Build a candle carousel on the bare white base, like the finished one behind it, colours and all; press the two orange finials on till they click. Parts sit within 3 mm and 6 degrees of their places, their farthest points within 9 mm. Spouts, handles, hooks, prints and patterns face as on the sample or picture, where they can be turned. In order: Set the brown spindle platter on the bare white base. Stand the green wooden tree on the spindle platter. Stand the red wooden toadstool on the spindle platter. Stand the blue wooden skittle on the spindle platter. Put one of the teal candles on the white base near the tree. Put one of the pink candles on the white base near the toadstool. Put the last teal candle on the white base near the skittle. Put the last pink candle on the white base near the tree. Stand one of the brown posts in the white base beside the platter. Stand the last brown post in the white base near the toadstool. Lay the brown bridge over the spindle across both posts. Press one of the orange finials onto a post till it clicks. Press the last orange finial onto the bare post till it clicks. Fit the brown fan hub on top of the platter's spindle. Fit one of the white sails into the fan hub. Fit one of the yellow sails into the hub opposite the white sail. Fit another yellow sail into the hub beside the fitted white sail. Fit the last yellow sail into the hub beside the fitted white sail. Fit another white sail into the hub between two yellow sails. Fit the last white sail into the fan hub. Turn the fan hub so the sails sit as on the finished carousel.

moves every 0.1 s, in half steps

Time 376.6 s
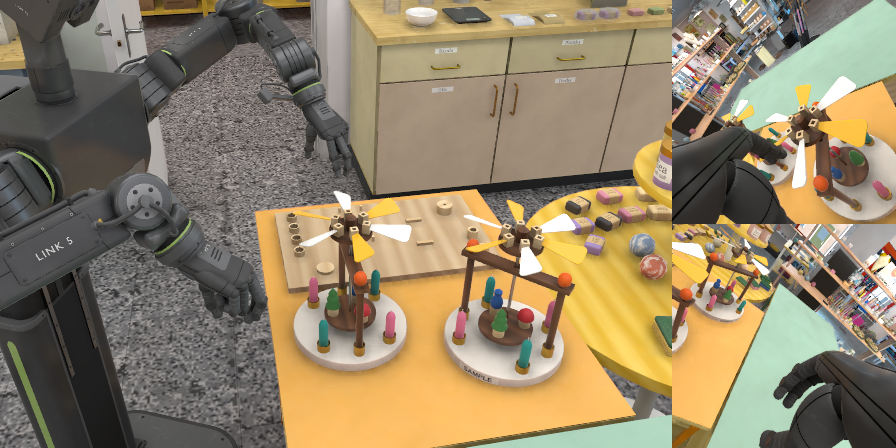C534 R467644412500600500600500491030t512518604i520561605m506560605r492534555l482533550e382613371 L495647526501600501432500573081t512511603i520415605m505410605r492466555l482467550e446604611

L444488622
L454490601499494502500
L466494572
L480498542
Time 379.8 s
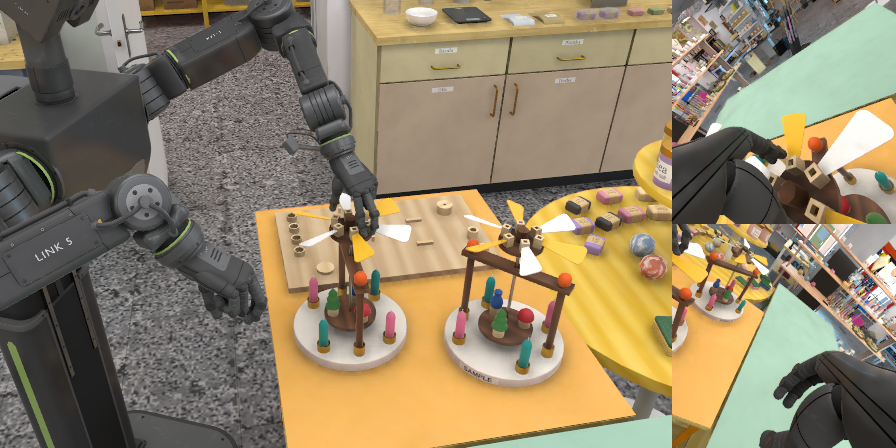C534 R467644412500600500600500491030t512518604i520561605m506560605r492534555l482533550e382612371 L507660492498600500437499577081t512511603i520415605m505410605r492466555l482467550e470596580

L498532501
hold
L498506501
hold
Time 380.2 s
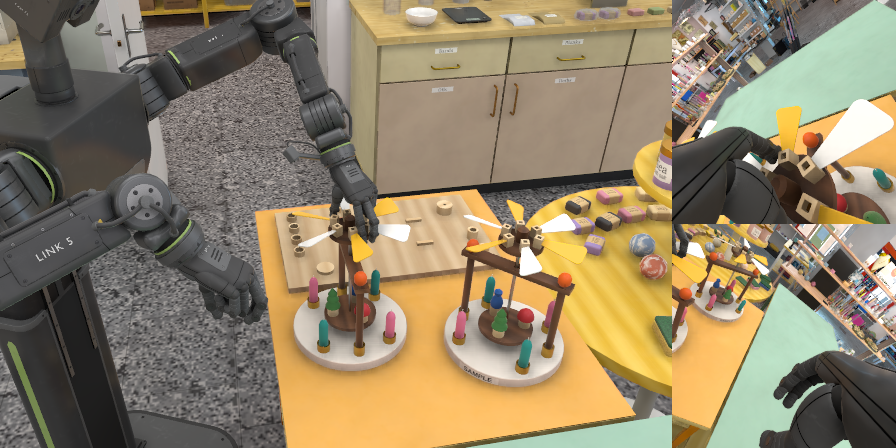C534 R467644412500600500600500491030t512518604i520561605m506560605r492534555l482533550e382612371 L507663492498600499437499577081t512511603i520415605m505410605r492466555l482467550e471597579

hold
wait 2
Lt500495501i500503500m500505500
L498500501i500503500
L498502501i500502499m500505500
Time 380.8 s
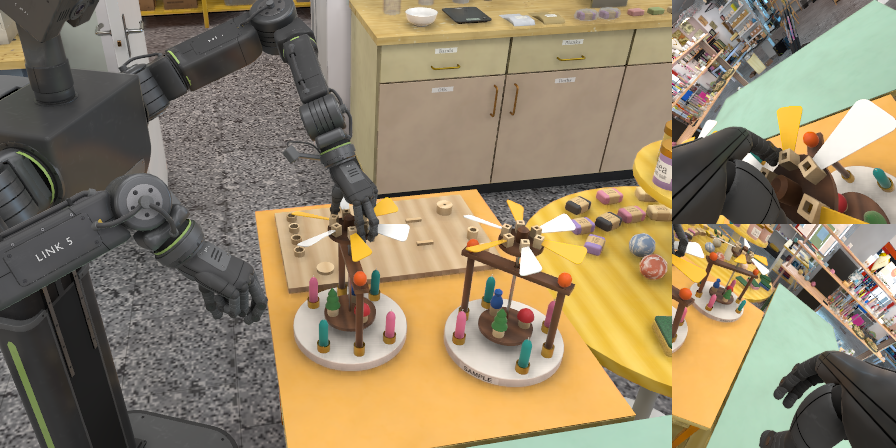C534 R467644412500600500600500491030t512518604i520561605m506560605r492534555l482533550e382612371 L508663492498600499437499577078t512507604i520419607m505415605r492466555l482467550e470598579

Lt500497501i500496499m500505500
L498504501t500492502i500498500m500503501
Lt501485503i500502501m500505501r500500498l500500498
Lt501478501i500509502m500509500
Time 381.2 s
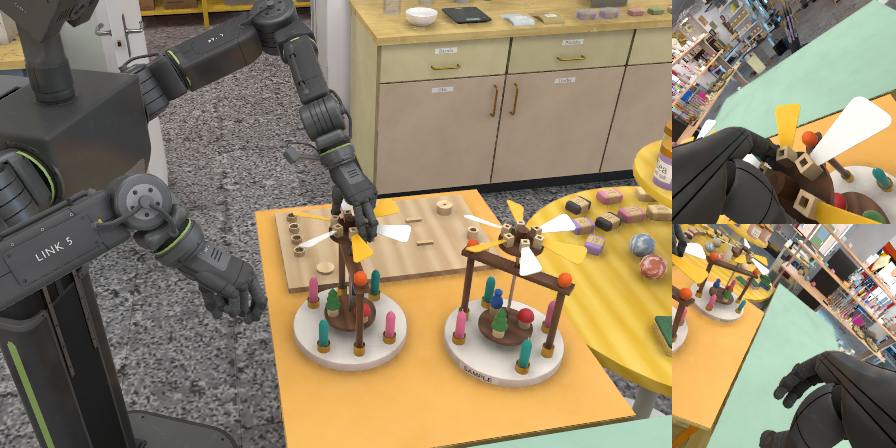C534 R467644412500600500600500491030t512518604i520561605m506560605r492534555l482533550e382612371 L507664492498600499437499577074t512503605i520415606m505416606r492466554l482467549e471598579

Lm500511500r500500497
Lt500482501l501500498
Lr500500498
Lr500500498l500500498
Lt501482501r500500498l500500498
L499500504
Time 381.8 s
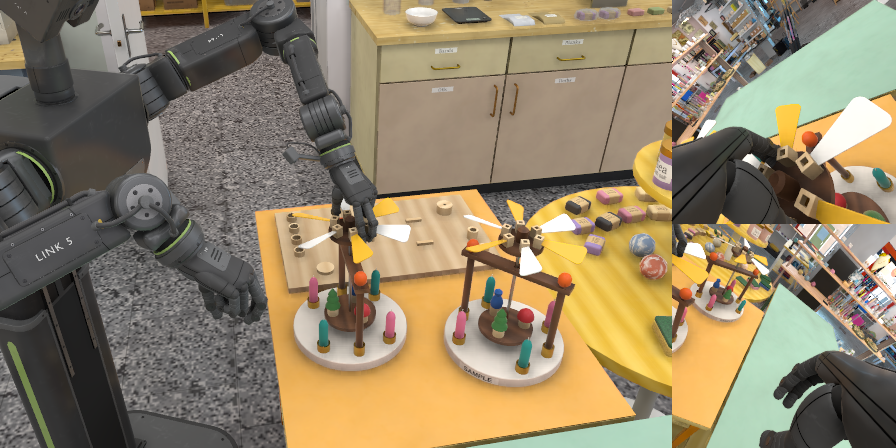C534 R467644412500600500600500491030t512518604i520561605m506560605r492534555l482533550e382612371 L507664492498600499437499577073t512503605i520416606m505418606r492466551l482467546e471598579

L498500506500498500500r500500498l500500498
L500500506
hold
Lr500499498l500499499
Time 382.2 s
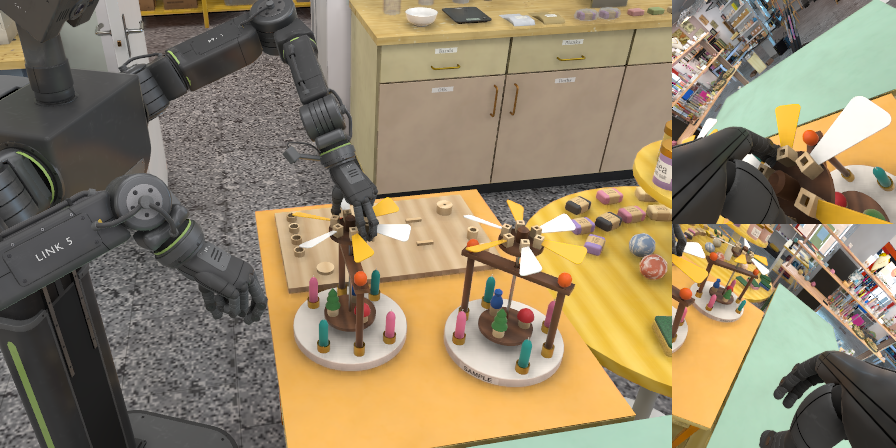C534 R467644412500600500600500491030t512518604i520561605m506560605r492534555l482533550e382612371 L508664493498600499436499577073t512503605i520416606m505418606r492466549l482467544e470598580

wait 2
L498502501t500491501i499504501m500505500
Lt499500500i500501500m500501500r500501501l500501501
Lt500501500i500499500m500499500
L498498501t500501500i500498499m500498500
L498492501t500501500m500497500
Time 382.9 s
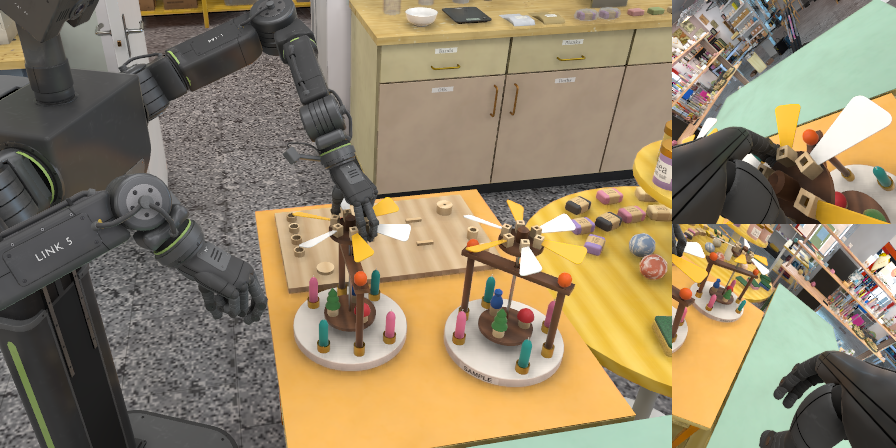C534 R467644412500600500600500491030t512518604i520561605m506560605r492534555l482533550e382612371 L508664493498600499436499577077t512505604i520415606m505416605r492467549l482467544e471598580

L498482501t500502500i500499500m500497500
L498470501t500503499m500497500
L498458501t501504499i500499500m500497500r500500502l500500501
L498448501i500498499m500497500l500500503e489476501
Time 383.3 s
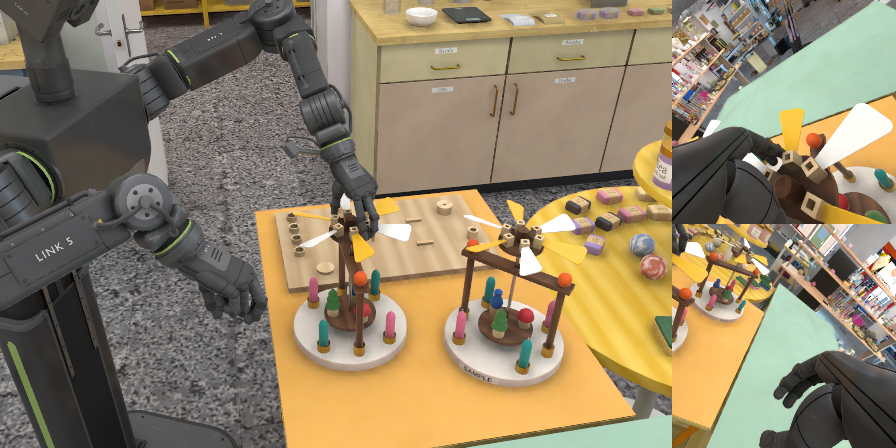C534 R467644412500600500600500491030t512518604i520561605m506560605r492534555l482533550e382612371 L508661493498600499436499577081t512508604i520414605m505413606r492467549l482467545e470597580

L498444501r500499504l501501503
L498456501t500501500r500500503
Lt500501500i500497499l501501502
Lr500500502
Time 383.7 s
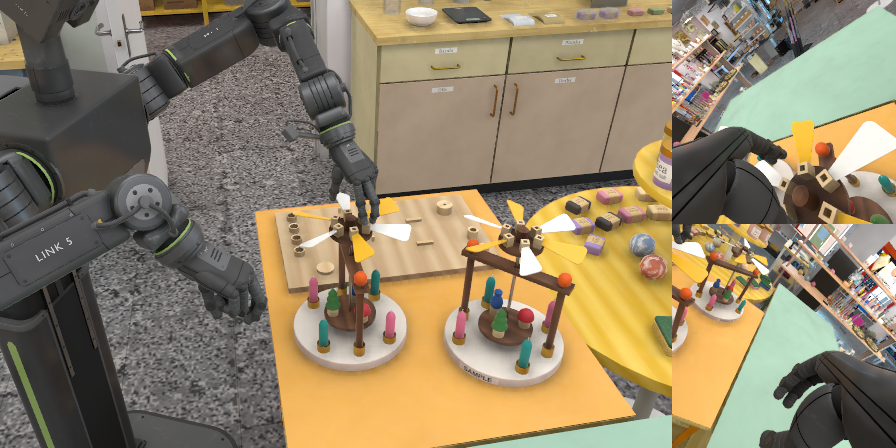C534 R467644412500600500600500491030t512518604i520561605m506560605r492534555l482533550e382613371 L508653493498600499436499577081t513510603i520415606m505411606r492466553l482468548e468593581

hold
Lr500500502l500500501
hold
L494492509l500499501
L490482522501498498500
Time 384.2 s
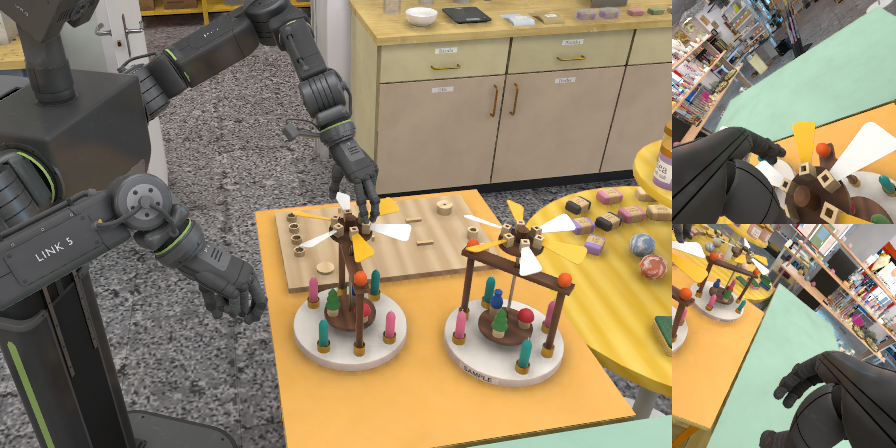C534 R467644412500600500600500491030t512518604i520561605m506560605r492534555l482533550e382612371 L508653493498600499436499577081t513511603i520412605m505411606r492467555l482468549e468593581

L479476548499496498500
L465478584499494498500
L452482613500494500500
L444486630500494500500e419532615
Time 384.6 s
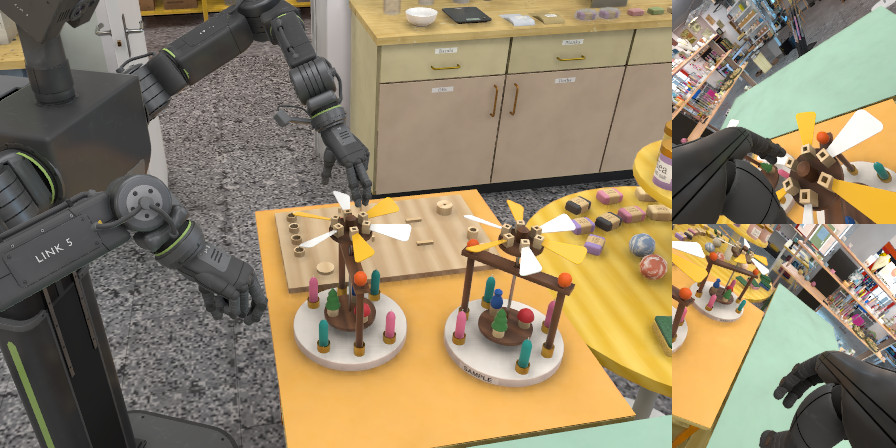C534 R467644412500600500600500491030t512518604i520561605m506560605r492534555l482533550e382613371 L503649503500600499434501575081t513511603i520412605m505411606r492467555l482467550e462595592

L442488637502494501500e408550618
L440488637502494501500e398566615
L440488635502494501500
L441488633502492499500
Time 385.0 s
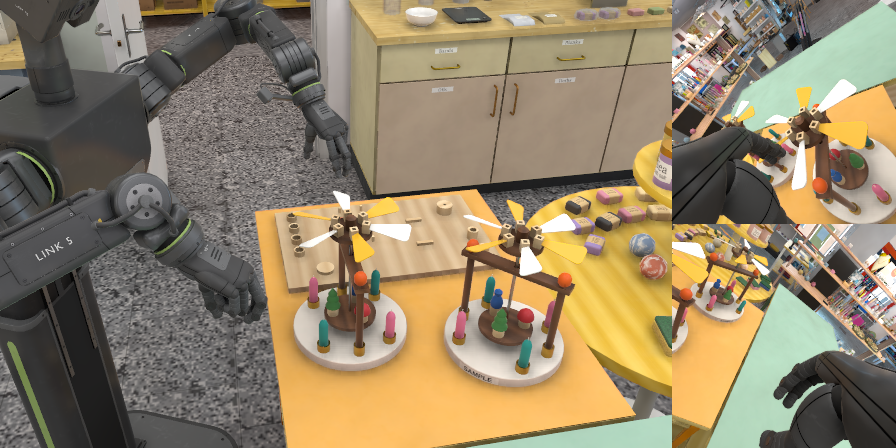C534 R467644412500600500600500491030t512518604i520561605m506560605r492534555l482533550e382612371 L494647525500600499431501573081t513511603i520412605m505411606r492467555l482467550e446604611

L446490622
L453492603502494501500
L465494573
L480498542
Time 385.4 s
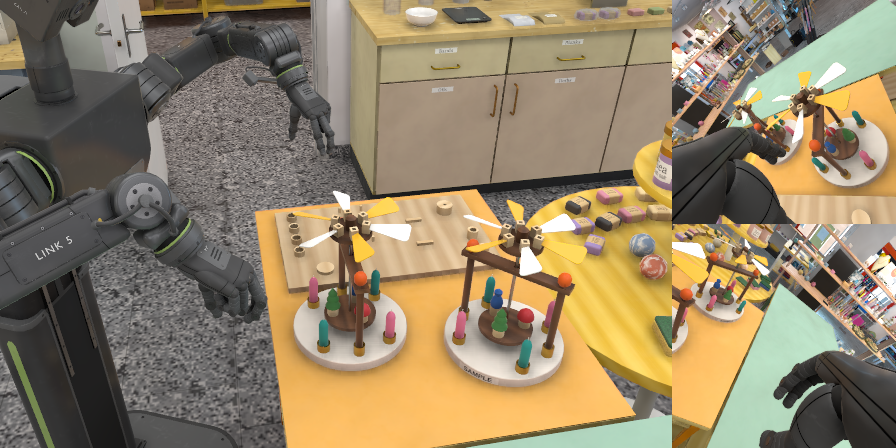C534 R467643412500600500600500491030t512518604i520561605m506560605r492534555l482533550e382612371 L487646543501600499429502570081t513511603i520412605m505411606r492467555l482467550e431620621

hold
hold
hold
hold
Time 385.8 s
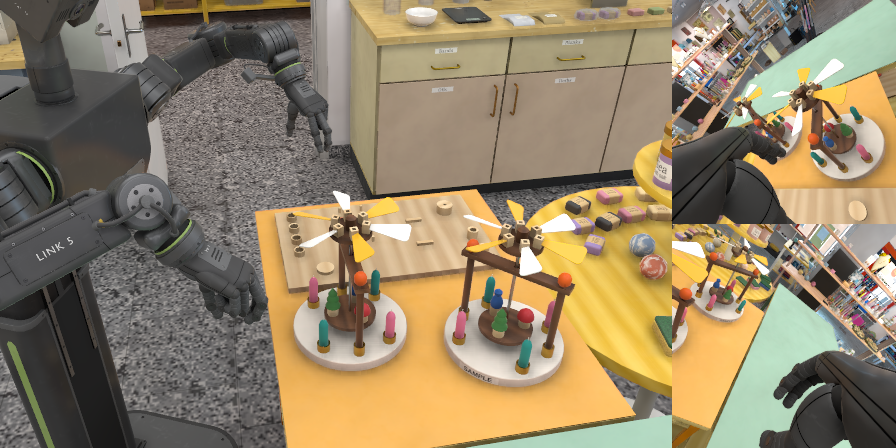C534 R467644412500600500600500491030t512518604i520561605m506560605r492534555l482533550e383612371 L486646545500600500429500570081t513511603i520412605m505411606r492467555l482467550e429622621

hold
hold
hold
hold
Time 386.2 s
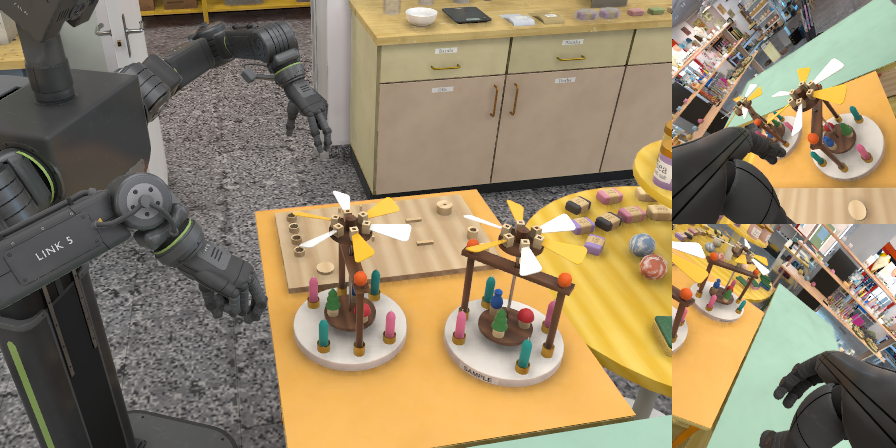C534 R467644412500600500600500491030t512518604i520561605m506560605r492534555l482533550e383612371 L486646545500600500429500570081t513511603i520412605m505411606r492467555l482467550e429622621

hold
hold
hold
hold
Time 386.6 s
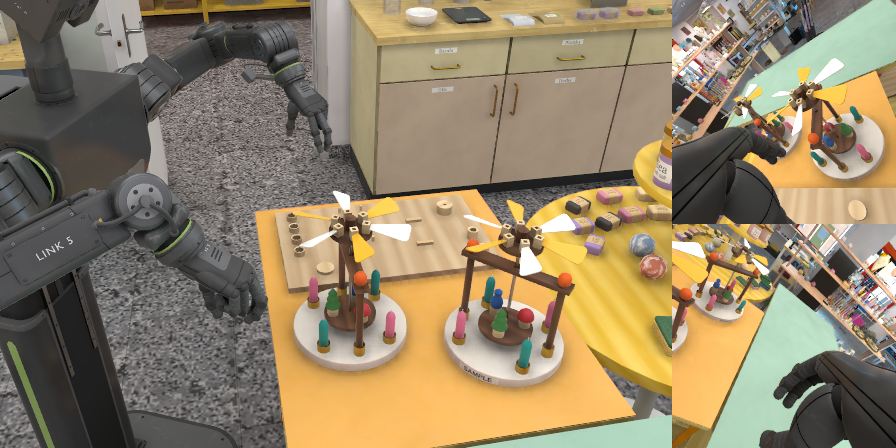C534 R467644412500600500600500491030t512518604i520561605m506560605r492534555l482533550e383612371 L486646545500600500429500570081t513511603i520412605m505411606r492467555l482467550e429622621

done
